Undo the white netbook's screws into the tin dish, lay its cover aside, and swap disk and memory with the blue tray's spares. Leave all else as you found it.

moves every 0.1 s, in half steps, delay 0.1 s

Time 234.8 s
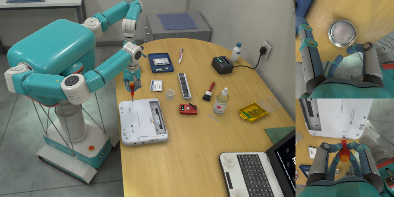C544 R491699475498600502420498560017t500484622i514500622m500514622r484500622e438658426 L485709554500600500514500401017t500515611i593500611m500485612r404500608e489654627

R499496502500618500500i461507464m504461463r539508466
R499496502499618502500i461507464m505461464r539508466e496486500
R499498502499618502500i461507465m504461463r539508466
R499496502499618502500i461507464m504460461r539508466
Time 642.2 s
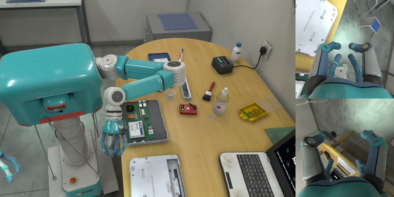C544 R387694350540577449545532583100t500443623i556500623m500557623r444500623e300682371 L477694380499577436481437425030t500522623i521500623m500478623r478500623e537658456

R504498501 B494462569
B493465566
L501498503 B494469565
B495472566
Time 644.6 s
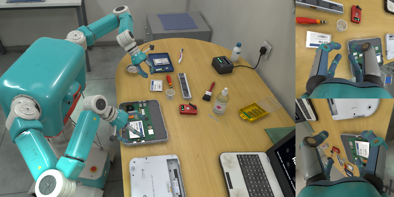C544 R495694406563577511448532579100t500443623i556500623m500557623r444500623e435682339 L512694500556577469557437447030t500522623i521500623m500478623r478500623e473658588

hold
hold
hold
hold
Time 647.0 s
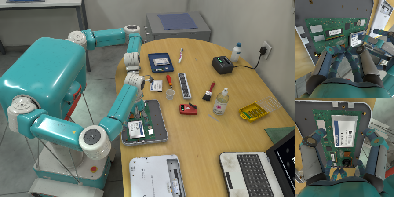C544 R495711436500600500419500558111t500437623i562500623m500562623r437500623e462670373 L495711462510577437578455458005t500509622i508500621m500491622r492500622e488677568

Lt500502502i503500503m500498502r497500502
Lt500501501i501500501m500501500r500500501
R500506496 L498504493r501500500
R503524486 L501514479t500500501i502500501m500499501r498500501
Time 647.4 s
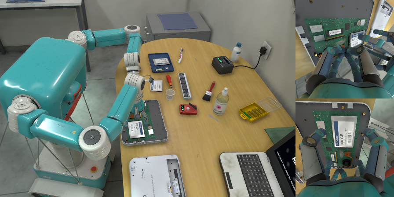C544 R495711436500600500419500559111t500437623i562500623m500562623r437500623e462670372 L495711462510577437578455458005t500509622i508500622m500491622r492500622e488677568

R503536480 L504522472
R503538482 L506526468
R502532490 L502526471
R500526496 L502524471
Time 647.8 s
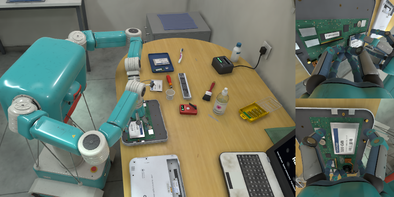C544 R496718433500600500419500559111t500437623i562500623m500562623r437500623e461674370 L496716456510577437579455458006t500510623i509500623m500490623r491500623e489680563

R499522497 L502524477
R498522499500502500500 L500522489
R497516501 L501514498
R499506502
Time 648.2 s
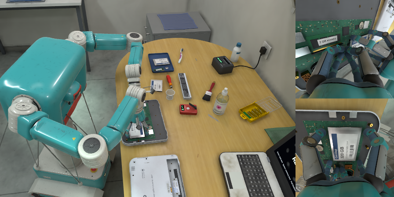C544 R496724432500600500419499559111t500437623i562500623m500562623r437500623e461678369 L497722452510577437579455458006t500510623i510500623m500490623r491500623e490684558

hold
R498500499
hold
L498498499
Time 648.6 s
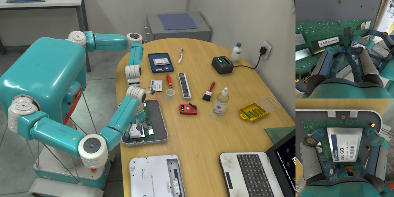C544 R496725432499600500420500559111t500437623i563500623m500562623r437500623e461678369 L497722452510577437578455458006t500510623i509500623m500490623r491500623e490684558

hold
L498500499
hold
L498500499
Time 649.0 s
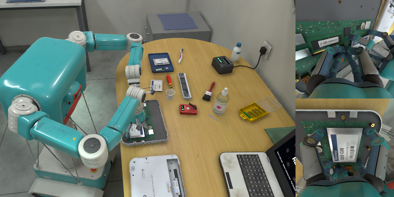C544 R496725432500600500420500559111t500437623i563500623m500562623r437500623e461678369 L497723452510577437578455458006t500510623i509500623m500490623r491500623e490685558

Li502500501
hold
Rt500505500i495500500m500496500r505500500
Rt500506500i494500500m500495500
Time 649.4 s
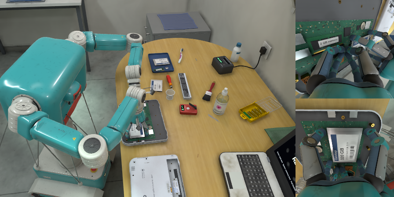C544 R496725432500600500420500559111t500437623i563500623m500562623r437500623e461678369 L497723452510577437578455458006t500510623i509500623m500491623r491500623e490685558

Rm500495500r506500500
Ri494500500m500495500r506500500 Li503500501
Ri493500500m500495500r506500500 Lm500499499
Rt500497500m500494500r501500500
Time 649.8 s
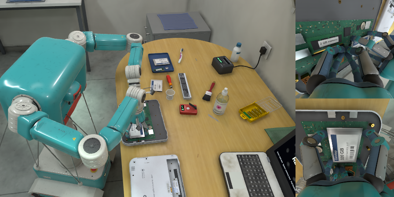C544 R496725432500600500419500559102t500442623i559500622m500558623r442500623e461678369 L497723452510577437578455458006t500510623i509500623m500491623r491500623e490685558

Rt500499501i496500501m500497501r503500501 Li503500502
Rt500515501i475500500m500476500r525500500
Rt500532498i455500492m500456492r546500492 Lm500499501
Rt500541492i442500481m500443480r559500480
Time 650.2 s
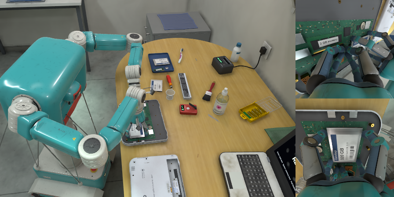C544 R496725432500600500420500559099t500442623i556500623m500555623r443500623e461678369 L497722452510577437578455458006t500510623i509500623m500491622r491500623e490685558

Li503500501
Lm500499501
Ri445500481m500445481r556500481
hold
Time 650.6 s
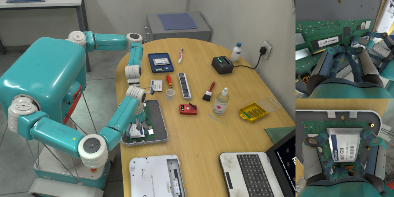C544 R496725432499600500420500559094t500446623i553500623m500553623r445500623e461678369 L497722452510577437578455458006t500510623i509500623m500490623r491500623e490685558

hold
R498500499 L500506500
R497506501 L500512500i503500501
L500514500
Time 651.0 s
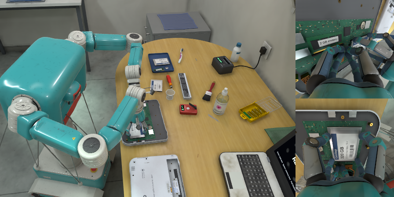C544 R496724432500600500420500560087t500450623i551500623m500551623r448500623e461678369 L497723452510576436578454458006t500510623i509500623m500490623r491500623e490685558

L500516500
R498502499 L500518500i505500502
R498500499
R498496499 Li507500503m500496502
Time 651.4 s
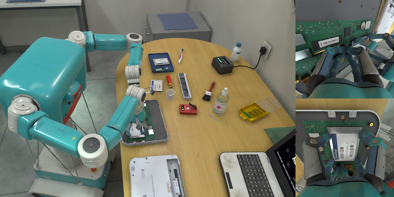C544 R496724432500600500420500560087t500450623i551500623m500551623r448500623e461678369 L497723452511576436578454458004t500510623i507500622m500492622r490500623e490685558

R498494499
R498490499 Li508500503
R498488499 Lm500495502
R498484499 Li509500504
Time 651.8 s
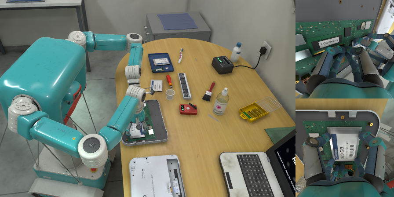C544 R496724432500600500420500560087t500450623i551500623m500551624r448500623e461678369 L497723452511576436578454458004t500510623i507500622m500492623r490500623e490685558

R498482499
R499478502 Li510500504m500494502
R499476502 L498514499
R500484500 L498510499i511500504
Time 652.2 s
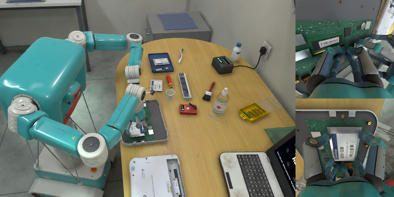C544 R496721432500600500420500559087t500450623i551500623m500551624r448500623e461677369 L497723452511576436578454458004t500510623i507500622m500492623r490500623e490685558

R501480498 L498504499m500493502
R500474500 L498496499i512500505m500493503
R498472499 L500488500m500493503
R498480499 L499488502
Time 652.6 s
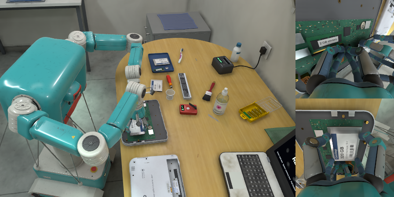C544 R496717432500600500420499559087t500450623i551500623m500551624r448500623e461675369 L497722452510577437578455458008t500510623i511500624m500488624r490500623e490685558

Li507500502m500501499
Lm500504498
Li503500501
L500498500i502500500m500503499
Li501500500
Li500500499
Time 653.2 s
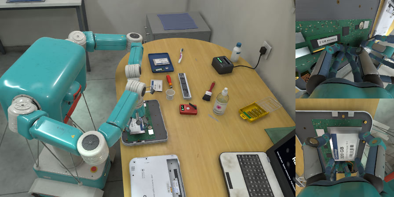C544 R496716432500600500420500559087t500450623i551500623m500551624r448500623e461673369 L497721452510577437579455458007t500510623i514500625m500489623r490500623e490684558

Li499500500
Li498500500
Li496500499
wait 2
R497490501 L497490507
R498480499 L496480516
R498462499499500497500 L496464528
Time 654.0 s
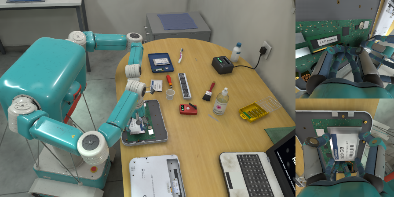C544 R496715432499600500420499559087t500450623i551500623m500551624r448500623e461673369 L497721452510577437579455458006t500510623i510500624m500490623r490500623e490684558

R498448493498500495500 L498452540501494498500t500504500i503500500m500496500r496500500
R497440473496498482500 L514452544504476491500t500512500i512500500m500488500r488500500
R495440451493498467500 L532462540506456485500t500520500i520500500m500480500r480500500e497462518
R493442433490498458500 L546478532503444480500t500525500i526500500m500474500r474500500
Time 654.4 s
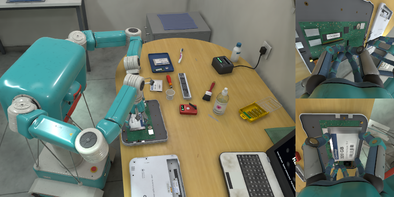C544 R496706429506600499419505559087t500450623i551500623m500551624r448500623e460668367 L498713460517577438580453463014t500514624i513500623m500487623r487500623e489678565

R493446427490498453500 L555492531500438478500t500526499i528500499m500472500r472500500
R493452429490498453500e439470430 L562500545495434485500i520500499
R492458435490498458500 L570500565489432494500
R495468456492498471500 L569498588486436503500i505500500
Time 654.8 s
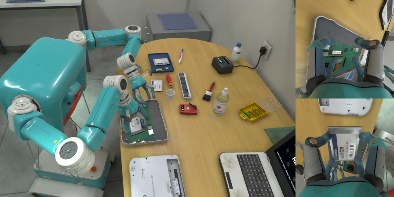C544 R496695414538592493425535556087t500450623i551500623m500550624r448500623e449661352 L511710468551573454582442500072t500543623i542500623m500458623r458500623e489676565

R497482473496498483500 L565498599482444508500t500501500e474506563
R498490489497500490500 L562498607479446509500e468500569
R497494497 L555498610478446509500e463500571
R497496501500500500500 L548498612478448509500e459498568
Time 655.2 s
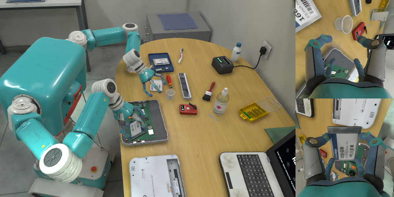C544 R496690407552585491431548554087t500450623i551500623m500550624r448500623e443660346 L525710490565571471575449543080t500546623i547500623m500453623r454500623e483678577

L542498616478448509500e456494567
L536496616478450507500e453490562
L530496618479448505500e450488558
L525494621477448504500e448484553
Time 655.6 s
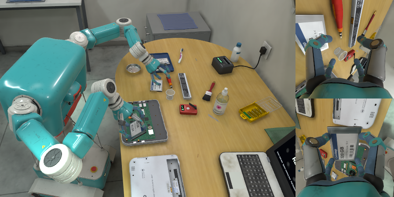C544 R496690407552585491431548554087t500450623i551500623m500550624r448500623e443660346 L534710515569571485554463576080t500547623i547500623m500453623r453500623e474676591

L520492623477448504500e444476554
L514494623478448513500
L509490619478450524500
L504490602481458538500
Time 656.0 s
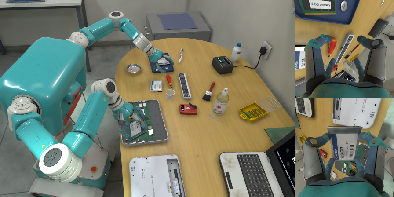C544 R496690407552585491431548554087t500450623i551500623m500550624r448500623e443660346 L539710542568573500522480596080t500547623i547500623m500453623r453500623e462671602

L503488582482466549500
R500496500 L501488565483472556500
L499490553487476557500
L498492546492478555500
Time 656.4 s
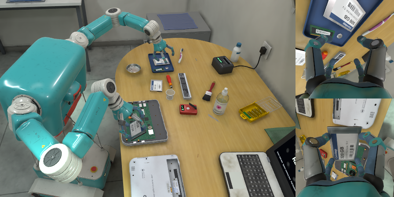C544 R496690407552585491431548554087t500450623i551500623m500550624r448500623e443660346 L539708561539592503498497600080t500547623i547500623m500453623r453500623e460668603

L497492542494480549500
L497492531497486537500
L499494519498490523500
L498496510
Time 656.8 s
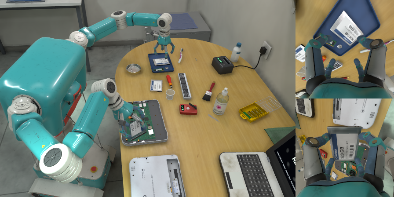C544 R496690407552585491431548554087t500450623i551500623m500550624r448500623e443660346 L537707569504600500484501599080t500547623i547500623m500453623r453500623e469668596

hold
hold
L500498500500500500500
hold
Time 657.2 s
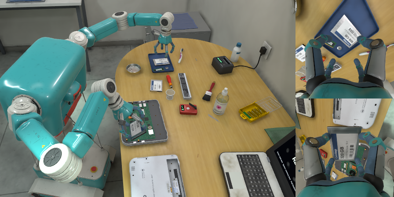C544 R496690407552585491431548554087t500450623i551500623m500550624r448500623e443660346 L537707571500600500482500598080t500547623i547500623m500453623r453500623e470669594

hold
L497496501
hold
L497496501
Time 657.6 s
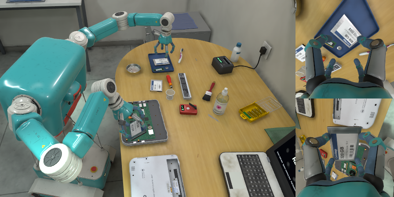C544 R496690407552585491431548554087t500450623i551500623m500550624r448500623e443660346 L537707570500600500482500598080t500547623i547500623m500453623r453500623e470669594

L497496503
hold
hold
hold
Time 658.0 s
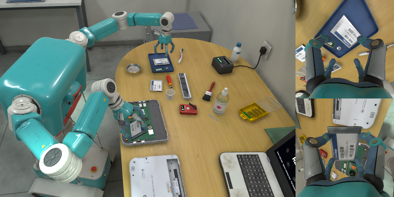C544 R496690407552585491431548554087t500450623i551500623m500550624r448500623e443660346 L537707571500600500482500598080t500547623i547500623m500453623r453500623e470668595

Lt500502501i503500500m500499501r497500501
Lt500508502i511500500m500492501r487500501
Lt500517502i529500497m500483502r470500497
Lt500520501i537500492m500478500r463500492
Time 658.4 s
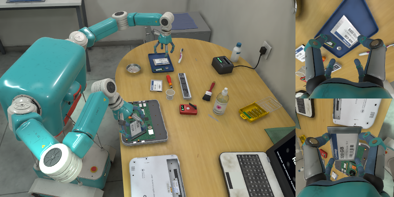C544 R496690407552585491431548554087t500450623i551500623m500550624r448500623e443660346 L537707571500600500482500598085t500549624i550500623m500451624r449500624e470668595

Lt500517498i534500488m500482498r468500488
Lt500510498i520500490m500490498
Li510500493r489500491
Li507500494r491500492
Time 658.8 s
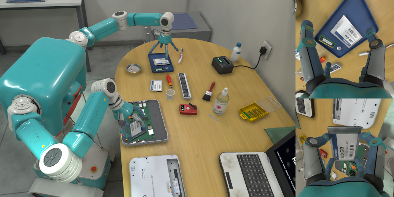C544 R496690407552585491431548554087t500450623i551500623m500550624r448500623e443660346 L537707571500600500482500598126t500571624i589500614m500429624r412500615e470668595

hold
L498498499t500491500i504500497m500509500r494500495
L498504499t500488500m500512500
L499508502t500489500m500511500
